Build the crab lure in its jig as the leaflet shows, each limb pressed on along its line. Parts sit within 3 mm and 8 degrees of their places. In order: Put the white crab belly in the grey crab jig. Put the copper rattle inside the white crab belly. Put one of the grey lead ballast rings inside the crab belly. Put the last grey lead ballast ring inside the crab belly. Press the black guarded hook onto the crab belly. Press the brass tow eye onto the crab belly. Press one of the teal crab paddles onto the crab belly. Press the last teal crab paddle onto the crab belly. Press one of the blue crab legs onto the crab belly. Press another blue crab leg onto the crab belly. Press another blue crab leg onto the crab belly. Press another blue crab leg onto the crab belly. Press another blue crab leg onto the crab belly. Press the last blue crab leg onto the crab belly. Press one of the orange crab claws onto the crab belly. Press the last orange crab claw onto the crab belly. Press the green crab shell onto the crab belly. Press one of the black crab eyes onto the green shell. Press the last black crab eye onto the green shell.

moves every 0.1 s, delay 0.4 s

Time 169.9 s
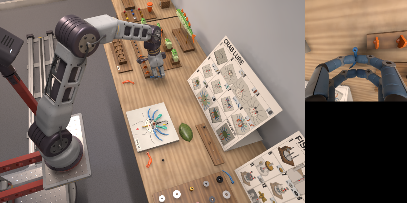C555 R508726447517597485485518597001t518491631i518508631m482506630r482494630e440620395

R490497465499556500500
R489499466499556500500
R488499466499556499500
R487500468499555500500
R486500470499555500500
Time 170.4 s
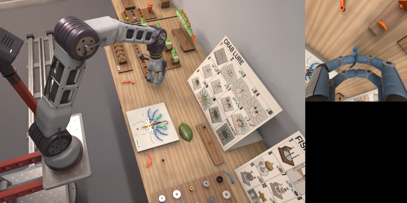C555 R505722431500597477562517576001t518491631i518508631m482506630r482494630e441618389

R487500471499556500500
R487500472499556500500
R487500474499556500500
R487499476499556500500
R488499477499555500500
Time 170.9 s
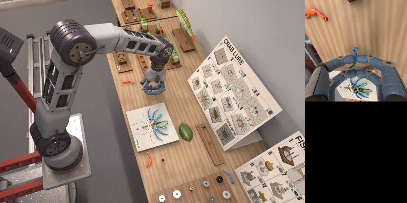C555 R498722416482597486598517492001t518491631i518508631m482506630r482494630e440613378

R489500478499555500500
R490501479499555500500
R491501479499556500500
R493502480499556500500
R494503480499555500500
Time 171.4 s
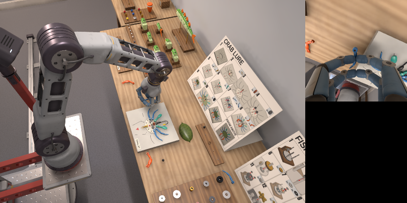C555 R492722403477597506549517415001t518491631i518508631m482506630r482494630e432608367

R496505482499549500500
R497506484500542500500
R499506489500531500500
R499503492500521500500
R500502496499511500500
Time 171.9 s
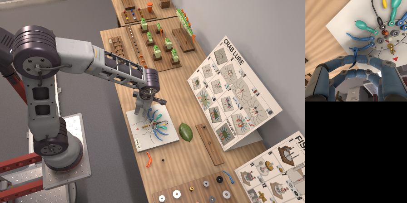C555 R488723394491597521458516411001t518491631i518508631m482506630r482494630e420604359

hold
hold
hold
hold
R500500501501500501500
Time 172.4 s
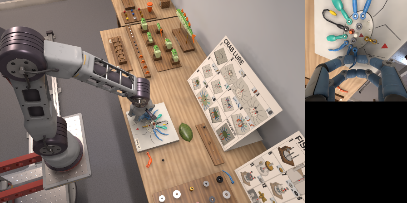C555 R488725389500597523425515435001t518491631i518508631m482506630r482494630e417603357

R500501502502501501500
R500502501502501501500
R500503500
R500504500
R500504500
R500504500
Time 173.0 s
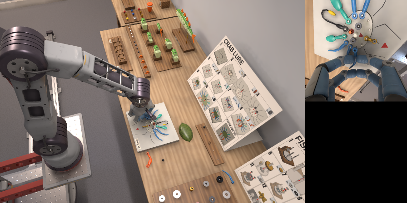C555 R488725390500597524425516436001t518491631i518508631m482506630r482494630e418603357

R500504500
R500504500
R500503500
R500504500
R500504500
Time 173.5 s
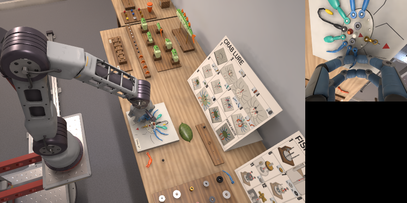C555 R488727390499597525425516436001t518491631i518508631m482506630r482494630e419604357

R500505500
R500504500
R500500500
hold
hold
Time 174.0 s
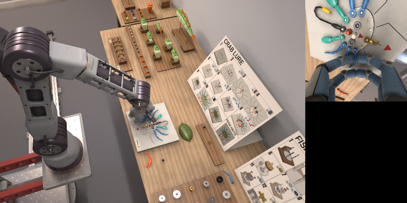C555 R488728390499597524425516436000t518491631i518508630m482506630r482494630e420604358

hold
hold
hold
R500500500t500503499m500496498
R500499500t500501499i500498499m500498499r500502499
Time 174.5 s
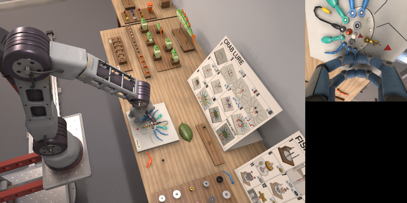C555 R488728390499597524425516436000t518491630i518508630m482506630r482494630e420604358

R500498500499500500500t500499500i500501500m500501500r500499500
R501498500498501500500
Rt500499500i500501500m500501500r500499500
Rt500499500i500501500m500501500r500499500
Rt500497500i500503500m500503500r500497500
Rt500504500i500496500m500497500r500503500
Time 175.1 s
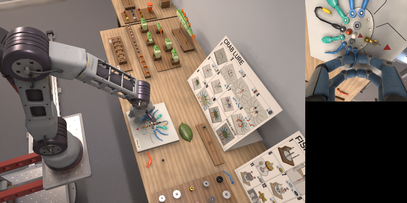C555 R488728390500597523425515436002t518490631i518509630m482507630r482493630e420604358

Rt500506500m500496500r500504500
hold
Rt500501499i500498498m500499499r500501499
Rt500502497i500494496m500496497r500504497
Ri500494495r500505496
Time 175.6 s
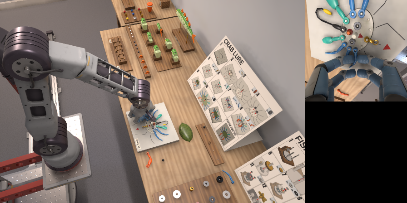C555 R488728390500597523424515436001t518491631i518508631m482507631r482493631e420604358

Rt500504497i500493496m500495497
hold
R499500500499500501500r500505498
R499501501
R499502501
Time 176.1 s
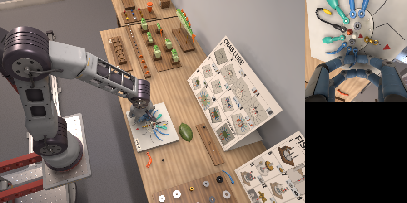C555 R488728390500597523424515436001t518491631i518508631m482506630r482494630e420604358

R499503500500499500500
R499504500
R500504500
R500500500
hold
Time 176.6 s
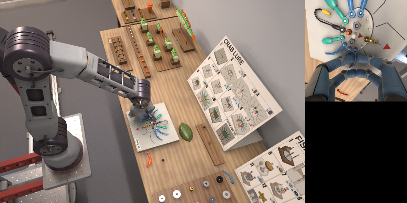C555 R488728390499598522425513436001t518491631i518508631m482506630r482494630e420604358

hold
hold
hold
hold
Rt500504498i500495497m500496498r500504498
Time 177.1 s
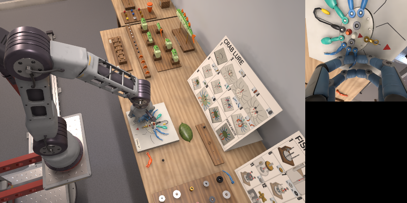C555 R488728390499598522425513435001t518491631i518508631m482506630r482494630e420604358

R500501501t500502499i500498499m500498499r500502499
R500500501t500499500i500501500m500501500r500499500
R500499500
R499496500t500498500i500501500m500501500r500499500
R499492500i500501500r500499500
R500488500t500497500i500503500m500503500r500497500
R501488499t500495500i500506500m500506500r500493500
R504491497t500497500i500505500
R509493493499500501500
R519493487499499502500m500502500
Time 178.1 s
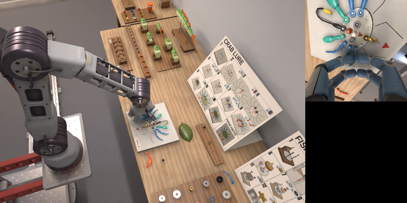C555 R488725390499598522425514435005t518489630i518510631m482508630r482492631e418603358

R528492480498498503500
R538493472497497503500
R545494466497496504500
R551497462497496504500
R553499460496496504500
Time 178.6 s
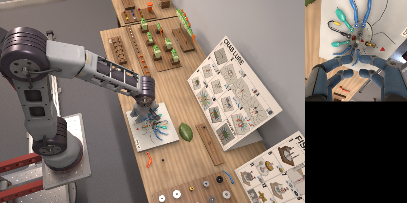C555 R495721385496598520425511434013t518486630i518515631m482514630r482486631e422604357

R554500460496497504500
R554500460496496505500
R555500460496496504500
R555500460496496504500
R554500459495496504500
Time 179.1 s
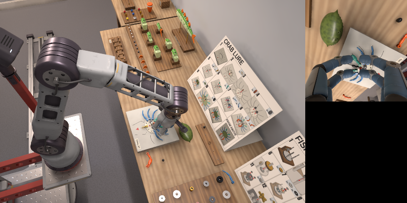C555 R519719366488598515429502429013t518486630i518515631m482514630r482486631e444612354

R554500459495496504500
R554500460496496504500
R553502461496497504500
R549506464496497503500
R543510468496497502500
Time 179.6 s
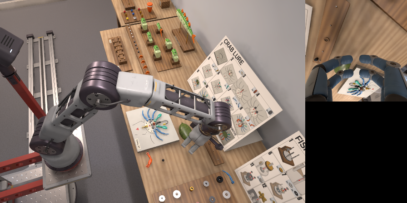C555 R546719346479598506435491425013t518486630i518515631m482514630r482486631e469629347

R534514475497497502500
R526516482498498502500
R517513489498499501500
R510510493
R504504497
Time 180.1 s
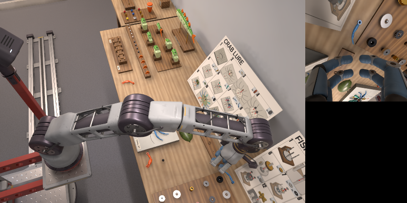C555 R568723328473596500440483422013t518486630i518515631m482514630r482486631e491658340

hold
hold
hold
R500502500
R500505500
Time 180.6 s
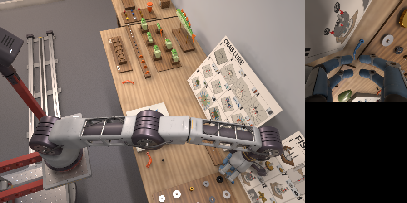C555 R573727325473596498440481422013t518486630i518515631m482514630r482486631e497670339

R499507500501500500500
R499506500
R500506500
R500506500
R500506500
R500506500
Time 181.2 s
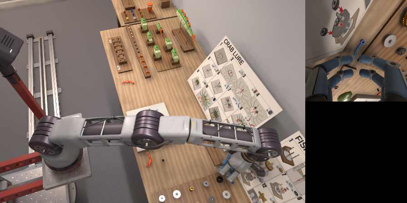C555 R573729325473596499440482422013t518486630i518515631m482514630r482486631e496670339

R500507500
R500505500
R500504500
R500504500
R500505500
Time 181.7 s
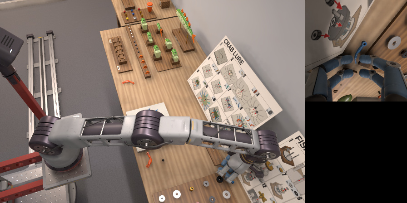C555 R573732325472596499440482422013t518486630i518515631m482514630r482486631e496670339

R500500500t500499501
hold
Rt500498502
hold
hold
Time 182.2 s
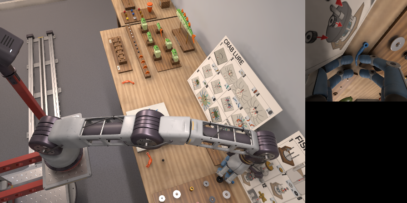C555 R573733325473596499440482422012t518487629i518515631m482514630r482486630e496669339

hold
R500500499t500503500i500496500m500497500r500503500
Rt500505500i500495500m500495500r500505500
Ri500495500
Rt500504500i500495500m500495500r500505500
Rt500503500i500495500m500495500r500505500
Rt500503500i500495500m500495500r500505500
R500498501t500500499i500498498m500499499r500501499
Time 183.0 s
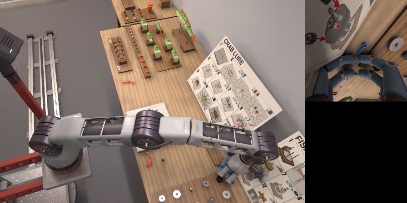C555 R573733324473596498440482422005t518490630i518510631m482511630r482490630e496670338

R500494501t500502498i500495496m500497497r500503497
R500488500t500503497i500494496m500496497r500504497
R500483499t500504498r500505498
R500485500m500496498
R500491500r500504498
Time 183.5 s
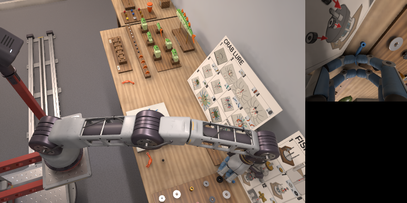C555 R573732325473596498440482422001t518491631i518508631m482507630r482493630e496670339

hold
hold
hold
R495500502500496500500
R488500503500490500500
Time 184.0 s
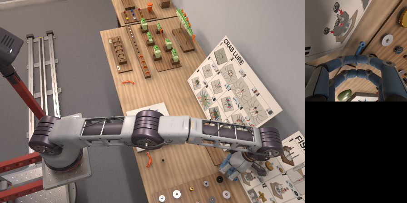C555 R573726324473596498440482422001t518491631i518508631m482507630r482494630e496670338

R478499506500480500500
R470500507500471500500
R462499509500462500500
R456499510501456500500
R453500512501452500500
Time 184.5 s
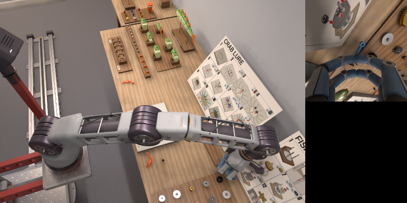C555 R569727325473596495452482414001t518491631i518508631m482507630r482494630e492659340

R452500512500450500500
R454503512500451500500
R457504511500455500500
R465507509500462500500
R473507508500469500500
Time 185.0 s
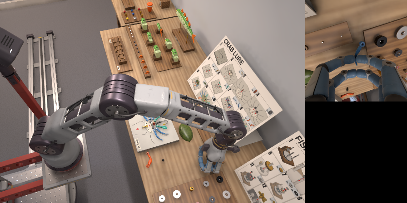C555 R548727330484596478523482404001t518491631i518508631m482507630r482494630e470630348

R482507506501479501500
R488505504501487501500
R494503501500494500500
R498501500500498500500
R500500500
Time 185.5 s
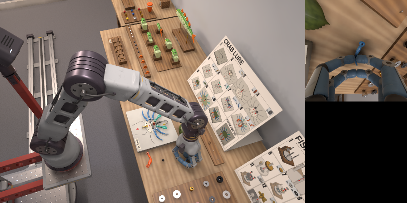C555 R533729334500596473575482436001t518491631i518508631m482507630r482494630e453617352

hold
hold
R501501500
R501503500
R501505500499499499500
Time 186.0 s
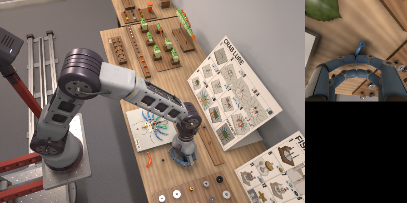C555 R531730335501596473578482440001t518491631i518508631m482507630r482494630e452616352

R500505500
R500505500
R500505500
R500505500
R499504500
R500500500
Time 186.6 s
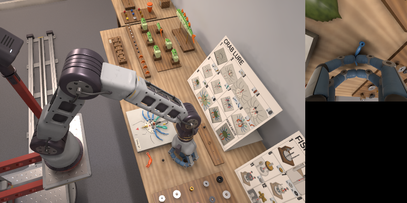C555 R531732335502596472578481441001t518491631i518508631m482507630r482494630e453616352

hold
hold
Rt500504497i500495498
hold
hold
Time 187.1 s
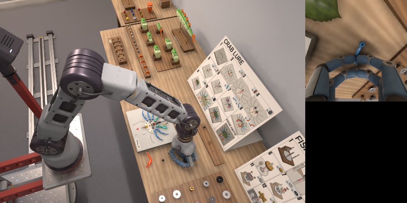C555 R531732335502596472578481441001t518491631i518508631m482507630r482494630e453617352

R499499500t500502498i500497499m500498499r500502499
Rt500500501i500499500m500499500r500501500
R500498500t500499500i500501500m500501500r500499500
R500498500t500499500
R500494500t500498500i500502500m500501500r500498500
